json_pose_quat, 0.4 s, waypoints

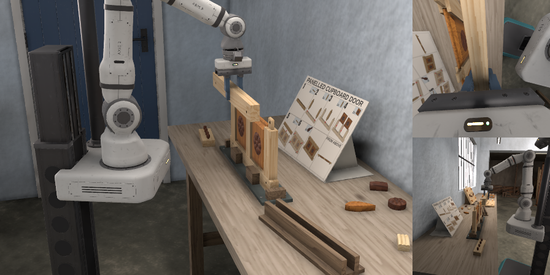R 398 138 292, 1 0 -100, -94 -35 -1, 28. Base. Camera 544 -1542 739, -13 93 -33, 99 13 -2
{"arm": {"position": [0.398, 0.138, 0.292], "rotation": [0.003, -0.822, 0.570, -0.002], "gripper": 0.028}, "base": [0.000, 0.000, 0.000]}

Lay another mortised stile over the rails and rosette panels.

{"arm": {"position": [0.450, 0.186, 0.292], "rotation": [0.002, -0.824, 0.567, 0.000], "gripper": 0.001}}
